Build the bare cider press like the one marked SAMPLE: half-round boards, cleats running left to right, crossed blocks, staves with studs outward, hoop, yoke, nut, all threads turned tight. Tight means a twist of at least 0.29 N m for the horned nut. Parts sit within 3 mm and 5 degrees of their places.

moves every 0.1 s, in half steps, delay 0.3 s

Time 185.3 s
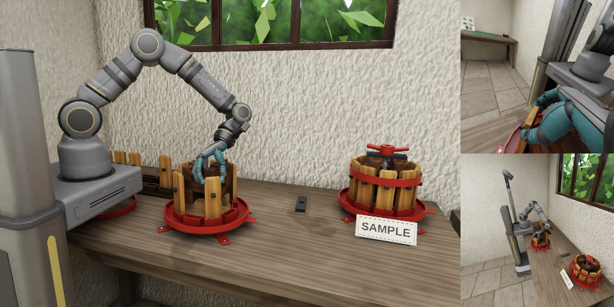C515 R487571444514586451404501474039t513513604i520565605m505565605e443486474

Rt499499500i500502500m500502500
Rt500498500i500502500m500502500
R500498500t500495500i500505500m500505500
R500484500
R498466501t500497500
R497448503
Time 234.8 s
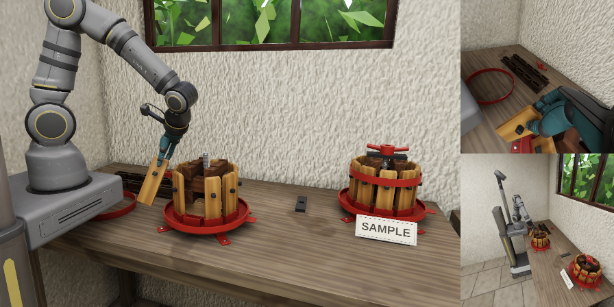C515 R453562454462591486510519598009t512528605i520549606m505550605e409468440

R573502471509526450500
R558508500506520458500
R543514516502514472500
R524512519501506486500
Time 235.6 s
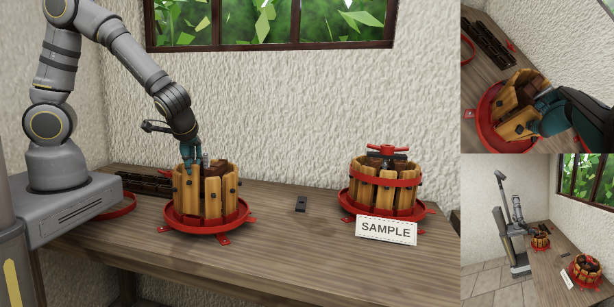C515 R474564443499600500534500594009t512528605i520549606m505550605e410468436

hold
R501504504502504499500
R500506506506506498500
R500510506507508496500
R500510506506506498500
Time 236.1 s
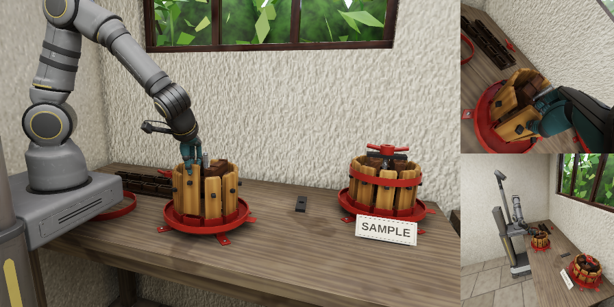C515 R474564443500600500534500594009t512528605i520549606m505550605e410468436

R501512504
R500512503
R501514502
R501514502
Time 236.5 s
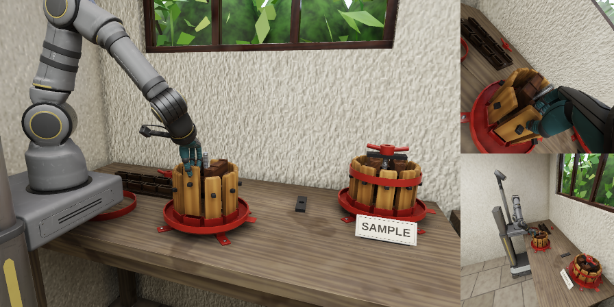C515 R474565444502600504538496593009t512528605i520549606m505550605e411468436

R501514502
R501512502
R500512500t504521492i497488495
R500514500
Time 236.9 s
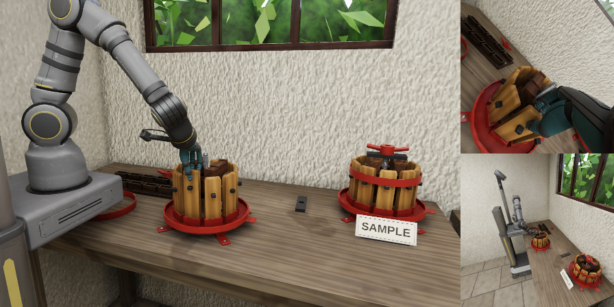C515 R474568444502600504538496592009t512528605i520549606m505550605e413469437

R501514502
R501514502
R501514502
hold
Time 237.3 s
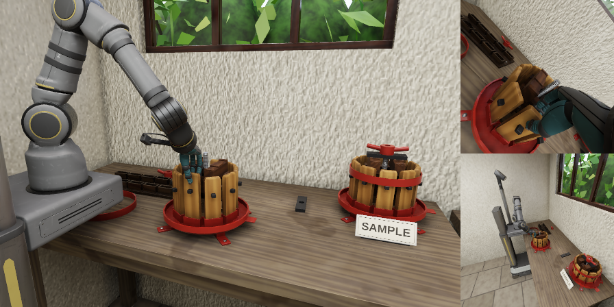C515 R474570444502600504538496592009t512528605i519549606m505550605e415470437

hold
hold
R498500501
hold
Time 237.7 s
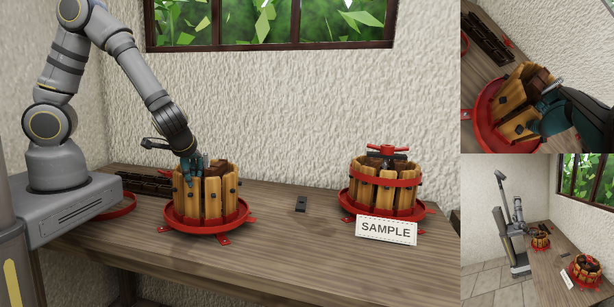C515 R475573444502600504538496592009t512528605i519549606m505550605e417470438

Rt502513496i500492497m500494497
R501498502t500502500i500499500m500499500
Rt500499500i500501500m500501500
Rt500499500i499502500m500502500
Rt500499500i499502500m500502500
Rt500498500i499503500m500503500
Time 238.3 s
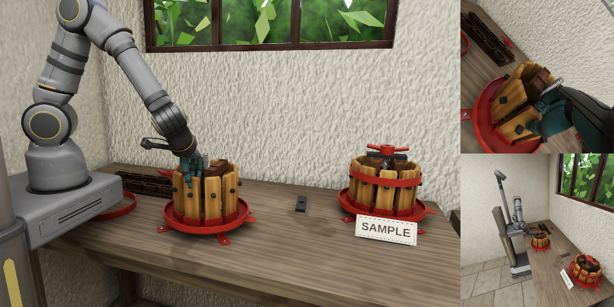C515 R474573444502600504538496592011t512527605i519550606m505550606e417470438

R501494502t501494499i500506499m500506499
R501480502t501496499i501505499m500504499
R501464502m500503500
R498450501i501501500
R498444504503498503500t500501500i501499500m500499500
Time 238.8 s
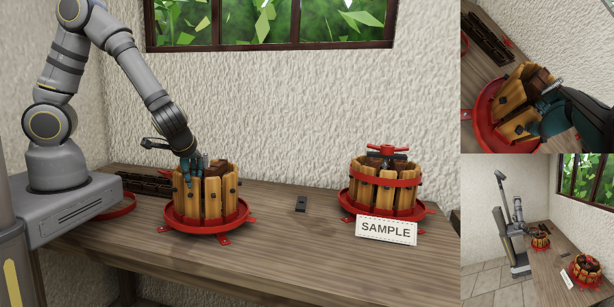C515 R474572444502600504538496592015t512525605i518553606m505553606e416470438

R498446513504494510500t500506499i500498499m500498499
R496452522503490519500t500501500i501499500m500499500
R490464535502486527500t500502500i500499500m500499500
R484476546502482530500t501507499i500496500m500496499
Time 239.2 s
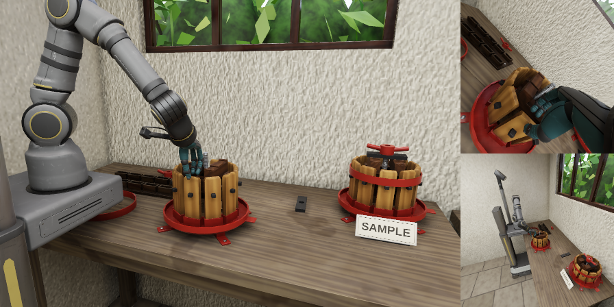C515 R474565444501600504538496592022t513522604i519557605m505557605e411468436

R476488555499482530500t500499500i500500501m500499500
R465498570496482530500t500501500i500499500m500499500
R447506588490482528500t500507498i499496499m500496499
R430516606485480526500t500499500i500498499m500500501
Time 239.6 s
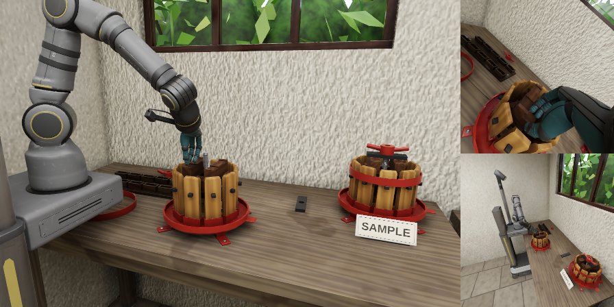C515 R472558449488599505531499595017t513525604i520555605m505555605e410468437

R413524620481482521500t500498501i500501500
R405530625480484517500m500502501
R397534626482486513500
R393534624482488507500
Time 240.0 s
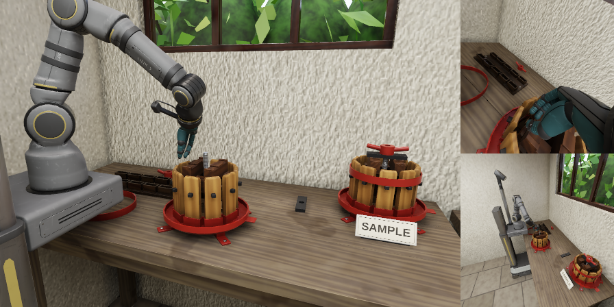C515 R464558463471596498520508598009t513530603i519551605m505551604e410468440

R391532621484492503500
R387530617484494500500
R381528613486498496500
R377526609491500492500
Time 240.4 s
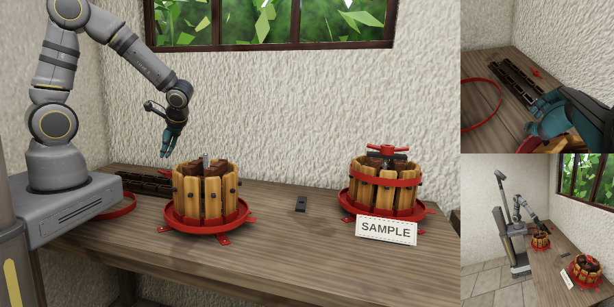C515 R446564484464592484510521597016t513525604i520554605m505553605e406468444

R372522603494504487500
R367516597497508484500
R363508589500512482500
R362502582504514480500
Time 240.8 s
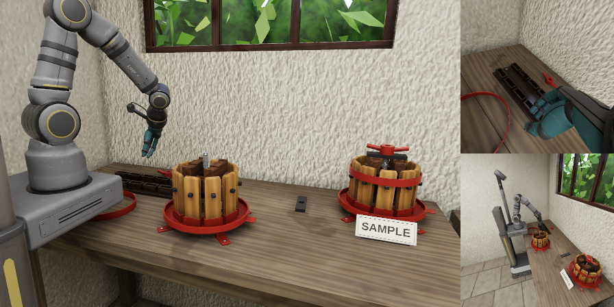C515 R426569504466590475508530595016t513525605i520554605m505553605e402468448

R367496570510514478500
R374490559514516477500
R380484545517516477500
R387478534520516480500
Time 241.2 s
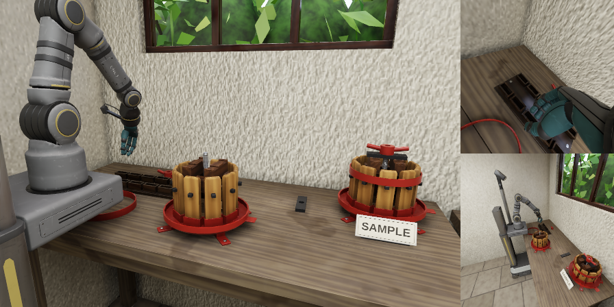C515 R402572520474593475516530594016t513525605i520554605m505553605e397467451

R392476528523514480500
R391470523526514478500
R389468522527514476500
R402470521526512481500
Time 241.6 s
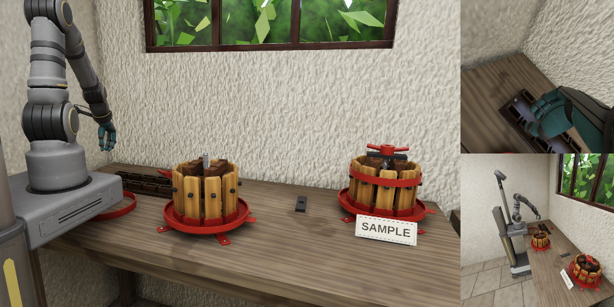C515 R381570529486598484528519594016t513525605i520554605m505553605e389467452

R426478519518508487500
R458488513510506494500
hold
R497498503
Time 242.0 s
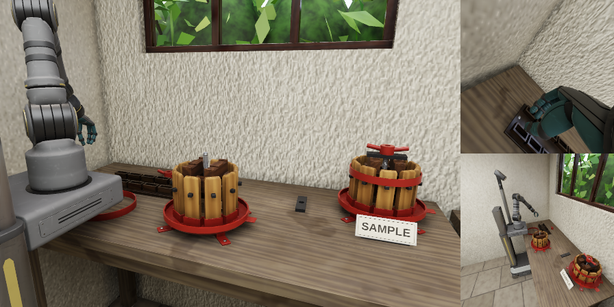C515 R365565532497600498535503594016t513525605i520554605m505553605e381468452

hold
hold
B500499500
B499493500
